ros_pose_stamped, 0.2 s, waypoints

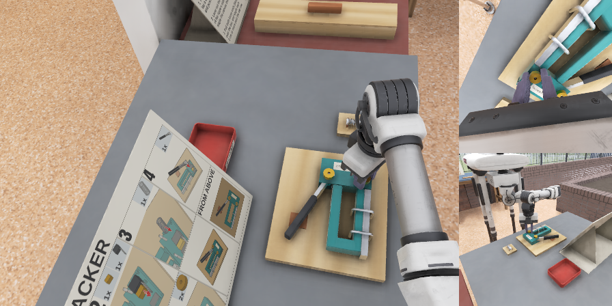R 599 -25 54, 1 0 -100, 52 85 0, 20. Base. Camera 639 393 741, 28 -49 -83, -94 -33 -13
pose: {position: {x: 0.5990, y: -0.0246, z: 0.0543}, orientation: {x: 0.272, y: 0.962, z: 0.000, w: 0.004}}
gripper: {position: 0.0203}
base: {forward: 0.0000, left: 0.0000, turn_left: 0.000}

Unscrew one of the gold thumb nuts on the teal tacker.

pose: {position: {x: 0.5995, y: -0.0243, z: 0.0545}, orientation: {x: 0.044, y: 0.999, z: 0.001, w: 0.004}}
gripper: {position: 0.0003}
base: {forward: -0.0003, left: 0.0000, turn_left: 0.000}
